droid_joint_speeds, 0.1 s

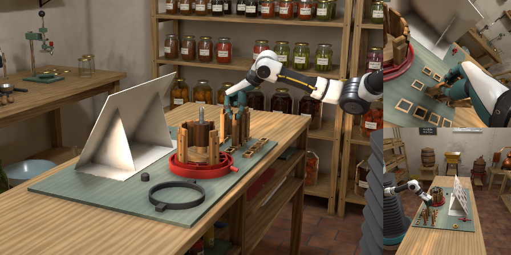R joints 23 47 84 36 -73 15, 513 -553 137, 0 0 -100, 94 -34 0, 5, tips 15 37 124, 23 57 125, 6 56 125, -10 40 61, -21 39 55. Torso joints 415. Base. Camera 473 1258 639, 10 -95 -29, -99 -11 0

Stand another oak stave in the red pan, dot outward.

[0.06, 0.10, 0.17, 0.16, -0.18, -0.04, 1.00, 0.000, 0.000, 0.000, 0.000, 0.000, 0.000, 0.000, 0.000, 0.000, 0.000, 0.000, 0.000, 0.000, 0.000, 0.000, 0.000, 0.000, 0.000, 0.00]
